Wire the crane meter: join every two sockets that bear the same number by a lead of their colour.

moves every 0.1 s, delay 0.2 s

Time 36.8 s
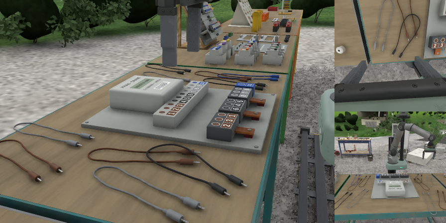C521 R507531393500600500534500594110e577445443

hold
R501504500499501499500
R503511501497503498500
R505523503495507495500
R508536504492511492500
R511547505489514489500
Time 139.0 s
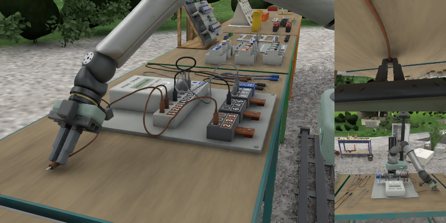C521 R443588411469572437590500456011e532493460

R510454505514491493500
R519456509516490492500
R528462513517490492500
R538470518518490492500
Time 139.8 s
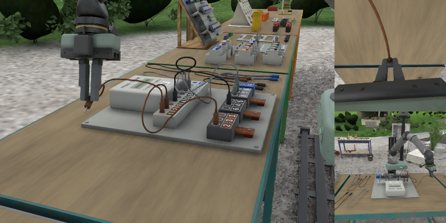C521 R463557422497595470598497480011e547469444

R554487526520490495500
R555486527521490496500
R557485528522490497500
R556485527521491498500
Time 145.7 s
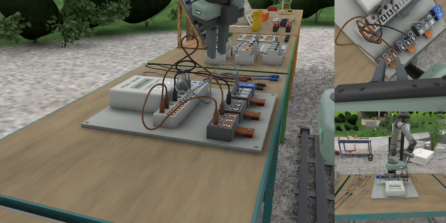C521 R528540454504596526579480558021e602436447

R490465502481484494500
R491469503484487495500
R493477502489491496500
R496486502494495498500
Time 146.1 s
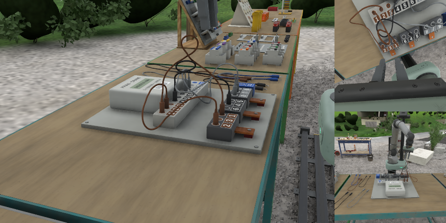C521 R524525455514599499559492580021e601436450

R498493501
R499498500499500500500
hold
hold
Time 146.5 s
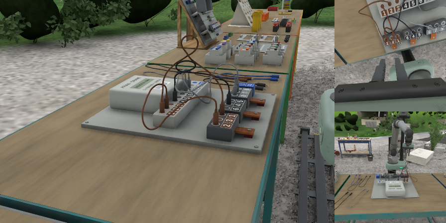C521 R522518455518598489552500586021e598437451

hold
B500495500
B500486500
B500475500
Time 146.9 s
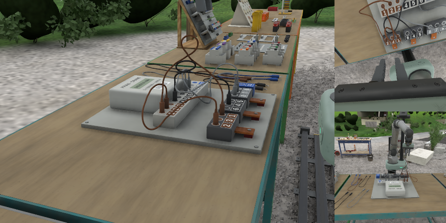C521 R522518455518598489552500585021e598437451

B500466499
B500458499
B500450499
B500444500
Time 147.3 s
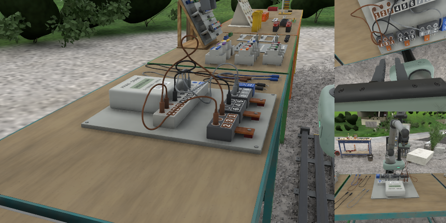C521 R526518467518598489552500585021e601437460

B500439500
B500436499
B500434499
B500434499
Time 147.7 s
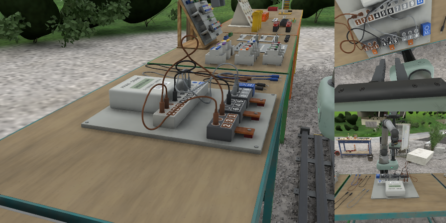C521 R534518491518598489552500585021e609437483

B500435499
B500437499
B500441499
B500447499
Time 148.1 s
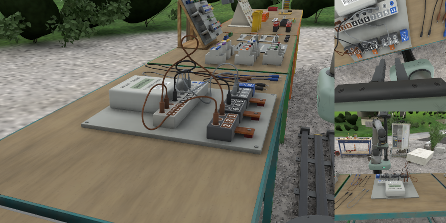C521 R545518519518598489553500585021e620437510

B500453500
B500461500
B500470499
B500480499
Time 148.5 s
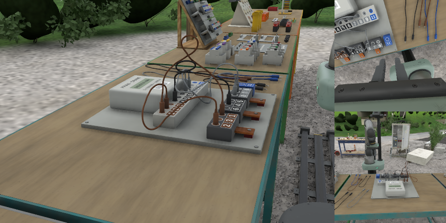C521 R553518541518598489553500585021e628437533

B500490500
hold
hold
hold
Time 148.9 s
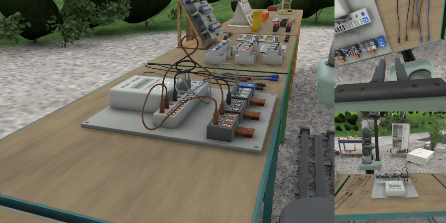C521 R555518548518598489553500585021e631437542

hold
hold
R501506501
R504513502499500499500
R506524503498500497500
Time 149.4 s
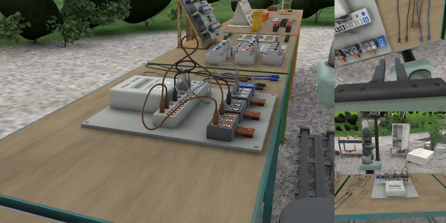C521 R555518547518598489553500585021e631437542

R509534504498500496500
R511541505497500495500
R513545505496500494500
R513547505496500493500
